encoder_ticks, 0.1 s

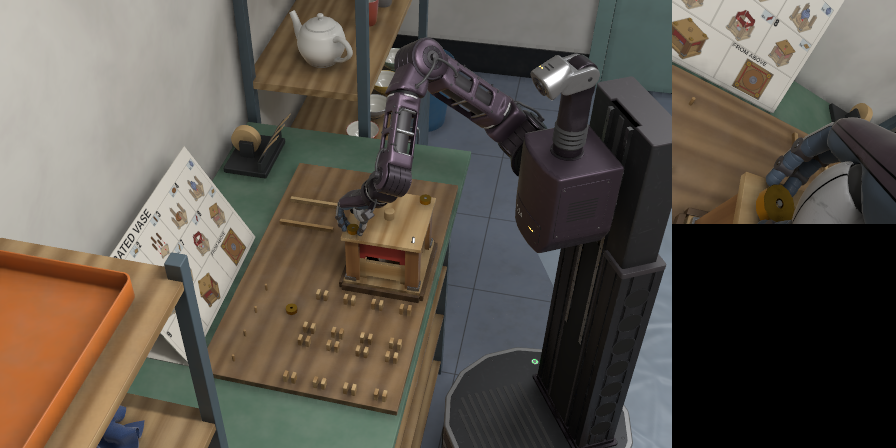R joints 135 14 -136 110 96 -74 132, 487 -102 188, 1 0 -100, 61 -80 0, 24, tips 12 21 104, 21 57 106, 5 58 105, -8 34 47, -18 35 43. Torso joints 615. Base. Camera 828 1266 1468, -16 -73 -67, -97 25 -4
3589,2207,497,3301,3136,1202,3550,24,12,21,104,21,57,106,5,58,105,-8,34,47,-18,35,43,615,0,0,2048

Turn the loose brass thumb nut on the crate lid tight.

3600,2265,501,3363,3039,1268,3444,35,12,15,104,21,63,106,5,62,105,-8,34,50,-18,34,46,615,0,0,2048
